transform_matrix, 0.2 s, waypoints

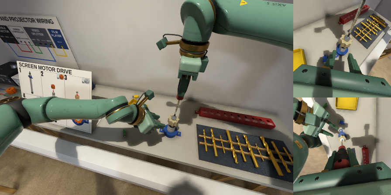R 457 -70 279, -1 0 -100, 99 -14 -1, 32. L 428 -8 121, 36 -63 -69, -87 -50 0, 37. Base. Camera 146 10 524, 72 9 -69, 12 -99 0
right matrix: 0.142 0.990 -0.013 0.457 0.990 -0.142 0.002 -0.070 0.001 -0.013 -1.000 0.279; gripper: 0.032
left matrix: 0.347 -0.866 0.359 0.428 -0.598 -0.500 -0.627 -0.008 0.723 0.003 -0.691 0.121; gripper: 0.037
base: 0.000 0.000 0.000

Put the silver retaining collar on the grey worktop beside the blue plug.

right matrix: 0.177 0.984 -0.013 0.457 0.984 -0.177 0.003 -0.070 0.000 -0.014 -1.000 0.277; gripper: 0.000
left matrix: 0.347 -0.866 0.359 0.428 -0.597 -0.500 -0.627 -0.008 0.723 0.003 -0.691 0.121
